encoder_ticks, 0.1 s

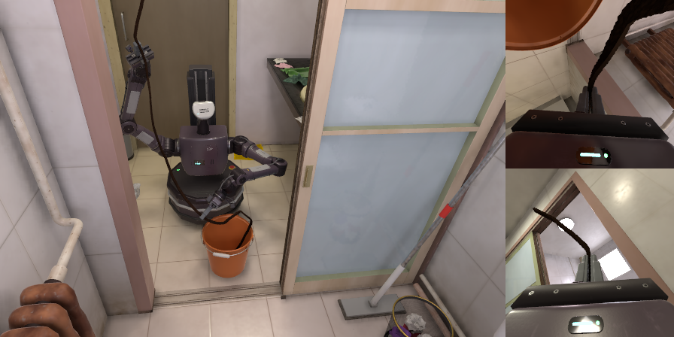R joints 152 39 -64 68 -37 -27 -57, 390 -246 1208, 70 8 71, 44 -83 -35, 4. L joints 83 45 -77 111 -43 -11 50, 560 -21 398, 49 -67 -55, 80 10 59, 4. Torso joints 31. Camera 1818 22 1556, -82 13 -56, 13 99 4
3773,2495,1318,2821,1621,1737,1398,4,2995,2562,1173,3311,1560,1927,2616,4,31

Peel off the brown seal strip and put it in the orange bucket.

3775,2461,1287,2845,1621,1713,1414,0,2992,2567,1155,3306,1544,1929,2589,0,30
